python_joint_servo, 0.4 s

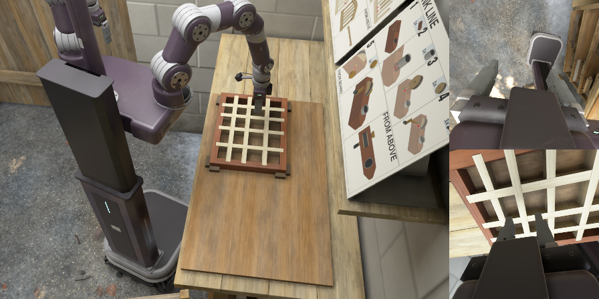R joints 32 31 52 79 0 18 39, 374 -379 128, 0 -1 -100, -94 -33 0, 40. L joints 27 7 14 138 -1 20 -26, 280 302 301, 0 1 -100, 0 -100 -1, 94. Torso joints 910. Base. Camera -745 -743 1302, 57 26 -78, 44 -90 2
right.servo_j([0.559, 0.534, 0.904, 1.373, -0.002, 0.319, 0.675])
right.gripper.move(0.040)
left.servo_j([0.467, 0.120, 0.253, 2.401, -0.015, 0.357, -0.454])
left.gripper.move(0.094)
torso.move(0.910)
base.move(0.000, 0.000, 0.000)

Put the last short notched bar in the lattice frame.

right.servo_j([0.561, 0.364, 0.930, 1.526, -0.001, 0.318, 0.672])
left.servo_j([0.465, 0.120, 0.252, 2.401, -0.014, 0.357, -0.453])
